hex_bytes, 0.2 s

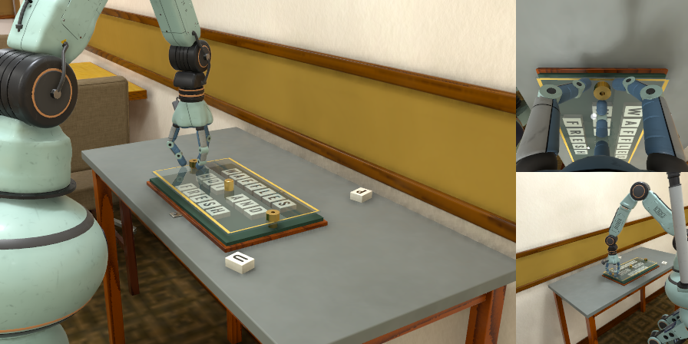R -153 449 1327, 0 100 0, 100 0 2, 37, tips 0 -27 147, 22 13 146, -23 13 147. Base. Camera 498, 0 34 94, 100 0 0

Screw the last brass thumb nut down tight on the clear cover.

7FA80280080180424EBD6800800800800800800800800800800800800
